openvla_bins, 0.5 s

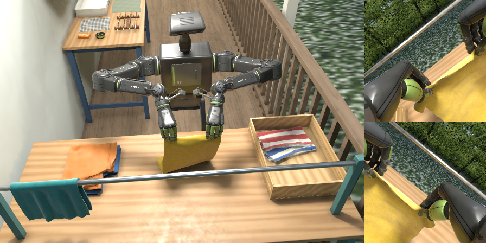R -36 73 1503, 17 87 46, 21 43 -88, 2, tips 15 36 126, 20 52 126, 3 53 127, -13 47 121, -27 49 109. L 122 65 1507, -10 88 46, 12 -45 88, 3, tips 18 -34 125, 21 -53 126, 4 -52 126, -13 -47 122, -28 -49 109. Base. Camera 2119, -3 -75 -66

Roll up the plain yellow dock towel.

125 74 124 145 126 128 0 128 128 128 128 128 128 128 128 128 128 128 128 128 128 128 125 74 124 147 128 129 0 128 128 128 128 128 128 128 128 128 128 128 128 128 128 128 128 128 128
